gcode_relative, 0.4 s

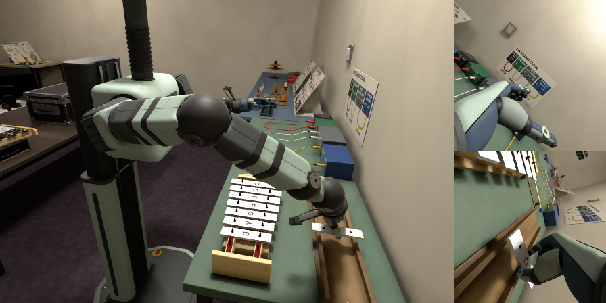R 638 -156 59, 43 0 -90, 3 100 1, 15, tips 13 19 104, 13 57 106, 5 37 57, -8 34 52. L 403 329 248, 68 -72 15, -72 -69 -4, 81, tips 13 10 103, 18 -89 104, 3 -89 105, -11 -90 102. Base. Camera 458 -742 528, -17 89 -43, 98 20 2

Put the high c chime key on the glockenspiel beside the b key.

T1 G91 G1 X-66.2 Y-32.1 Z37.3 A-0.1 B0.0 C0.4 S0.4
T1 M100 (middle) 0.0 0.5 -1.4
T1 M100 (ring) 0.0 1.0 -1.4
T2 G91 G1 X-0.4 Y0.0 Z0.1
